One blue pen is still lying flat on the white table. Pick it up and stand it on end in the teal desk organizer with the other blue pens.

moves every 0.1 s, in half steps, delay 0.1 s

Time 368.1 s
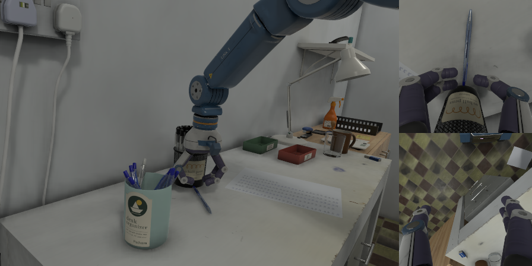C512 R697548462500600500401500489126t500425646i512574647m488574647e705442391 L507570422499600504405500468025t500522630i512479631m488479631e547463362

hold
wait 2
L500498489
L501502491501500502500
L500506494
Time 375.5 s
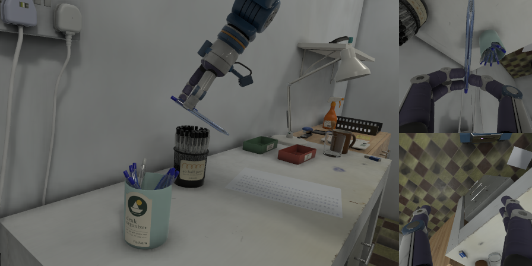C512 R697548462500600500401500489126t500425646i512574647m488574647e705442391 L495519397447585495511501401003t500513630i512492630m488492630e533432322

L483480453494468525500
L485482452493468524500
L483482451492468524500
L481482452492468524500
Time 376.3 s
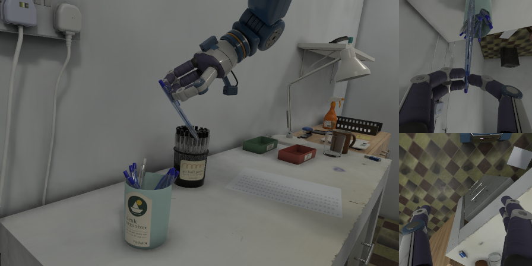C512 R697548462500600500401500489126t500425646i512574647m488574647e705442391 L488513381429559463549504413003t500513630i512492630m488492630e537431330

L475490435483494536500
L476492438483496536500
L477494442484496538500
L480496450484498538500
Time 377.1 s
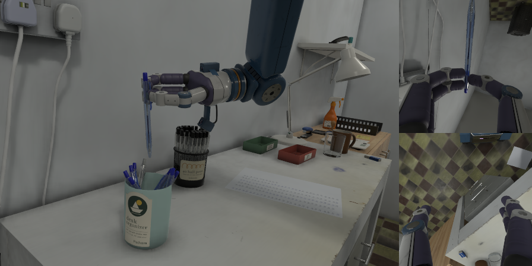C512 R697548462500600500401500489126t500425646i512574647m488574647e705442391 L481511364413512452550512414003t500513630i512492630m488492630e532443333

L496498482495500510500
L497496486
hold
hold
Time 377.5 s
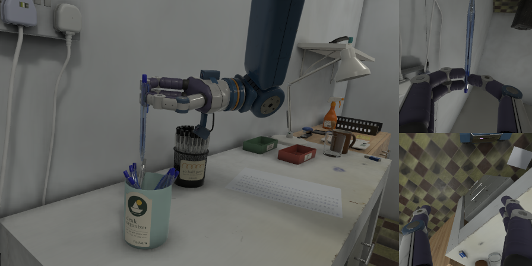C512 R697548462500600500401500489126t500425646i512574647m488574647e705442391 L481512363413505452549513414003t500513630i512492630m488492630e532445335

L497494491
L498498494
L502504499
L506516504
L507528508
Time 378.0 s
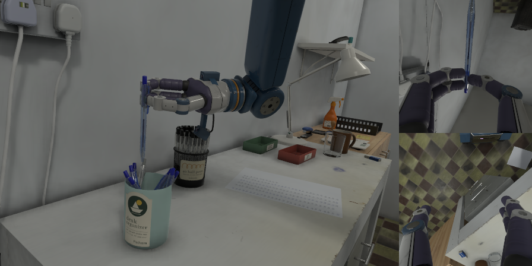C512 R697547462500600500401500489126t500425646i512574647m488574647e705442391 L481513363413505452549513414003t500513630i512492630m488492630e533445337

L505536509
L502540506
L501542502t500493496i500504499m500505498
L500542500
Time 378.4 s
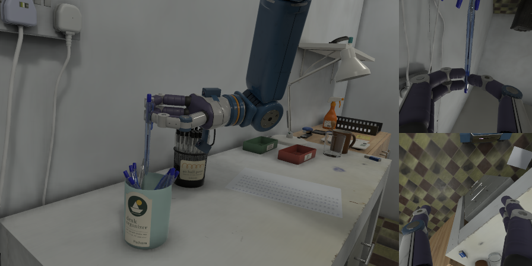C512 R697548462500600500401500489126t500425646i512574647m488574647e705442391 L482520367413505451549512414003t500513630i512492630m488492630e539448348

L500540500
L500540500
L502536499
L499530498
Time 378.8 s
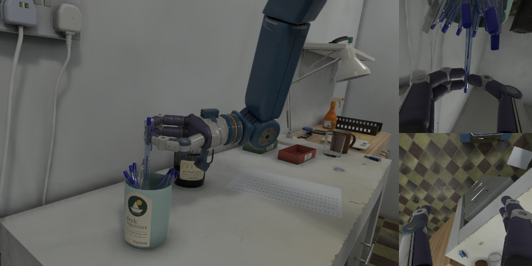C512 R697548462500600500401500489126t500425646i512574647m488574647e705442391 L482530368413505451549512414003t500512630i512492631m488492631e543454356

L499524498
L499518496
L501510496
L500502494
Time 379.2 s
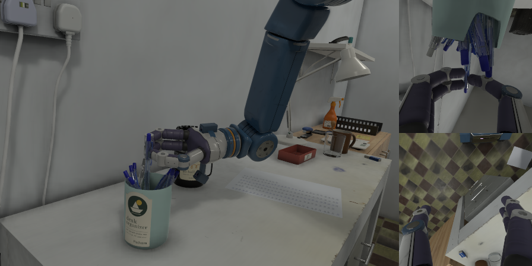C512 R697548462500600500401500489126t500425646i512574647m488574647e705442391 L483536369413505451549512414003t500512630i512492631m488492631e546459360

hold
hold
L497496492
hold
Lt500495497i500503499m500504498
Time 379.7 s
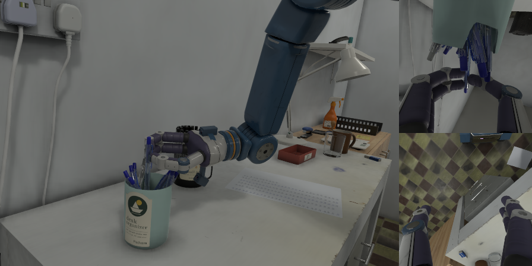C512 R697548462500600500401500489126t500425646i512574647m488574647e705442391 L483537369413505452549512414003t500512630i512492631m488492631e546460361

Lt500498499i500501499m500501499
Lt500501500i500499500m500499500
Lt500504500i500497500m500497500
Lt500506500i500494500m500494500
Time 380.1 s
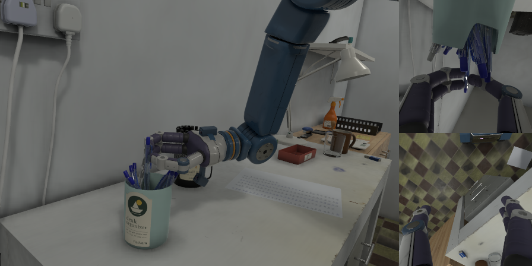C512 R697548462500600500401500489126t500425646i512574647m488574647e705442391 L483537369413505451549512414004t500513630i512491631m488491631e546460361

Lt500507500i500491500m500491500
hold
Lt500502499
hold
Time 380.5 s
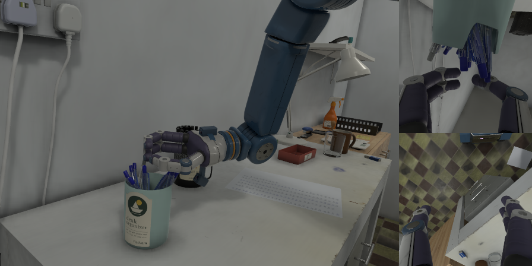C512 R697548462500600500401500489126t500425646i512574647m488574647e705442391 L483537369413506451549512414019t500520630i512483631m488483631e546460361

hold
L500494494
L500490494
L501482496
L505470496499500498500
L510456499500500494500t500505500i500495500m500494500
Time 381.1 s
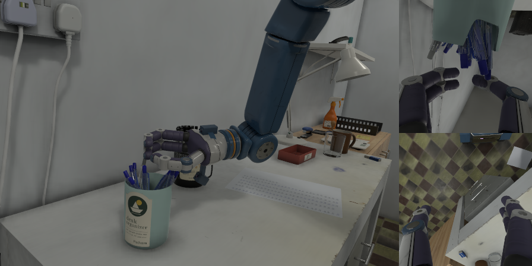C512 R697548462500600500401500489126t500425646i512574647m488574647e705442391 L483536369413506452549512414020t500520629i512482631m488482631e546459360

L518444502500500487500t500513501i500487500m500487500
L529436509500500481500
L541434515498500477500
L552436520498500477500m500496499
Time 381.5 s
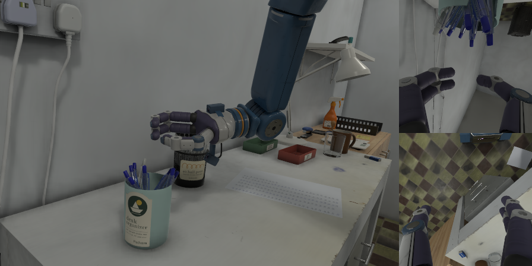C512 R696548462500600500401500489126t500425646i512574647m488574647e705442391 L487527372413514452549508413040t500529630i512473631m488472631e544448355

L552446522500500481500
L548454521500500487500
L533470514500500494500t500500499
L519480506
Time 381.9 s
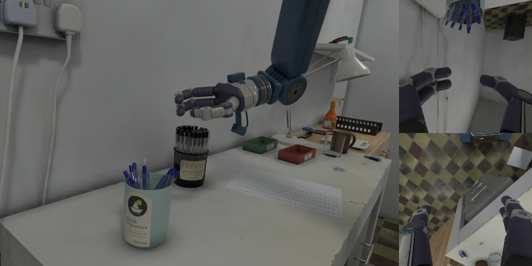C512 R697548462500600500401500489126t500425646i512574647m488574647e705442391 L497517377415525453549501413047t500533630i512469631m488469630e549435353

L508490497
hold
hold
hold
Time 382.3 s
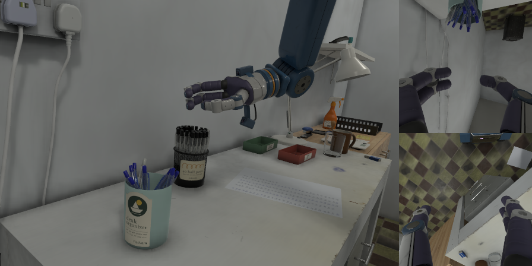C512 R697548462500600500401500489126t500425646i512574647m488574647e705442391 L500515379415526453548501413047t500533629i512469631m488469630e551433354

hold
L497496491
hold
hold
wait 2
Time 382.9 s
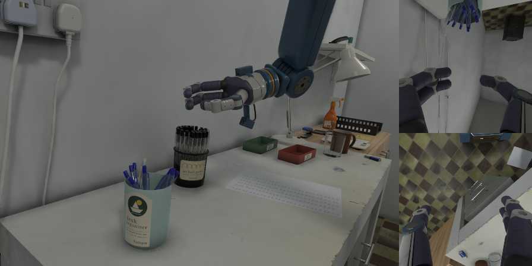C512 R697548462500600500401500489126t500425646i512574647m488574647e705442391 L500515379415526453548501413047t500533629i512469631m488469630e551433353

hold
hold
hold
hold
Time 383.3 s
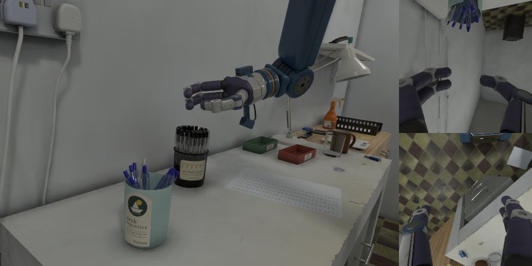C512 R697548462500600500401500489126t500425646i512574647m488574647e705442391 L500515379415526453548501413047t500533629i512469631m488469630e551433353

hold
hold
hold
hold
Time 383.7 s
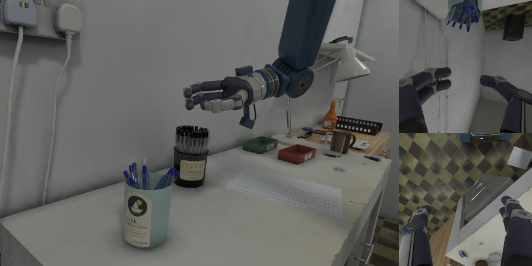C512 R697548462500600500401500489126t500425646i512574647m488574647e705442391 L500515379415526453548501413047t500533629i512469631m488469630e551433353

done
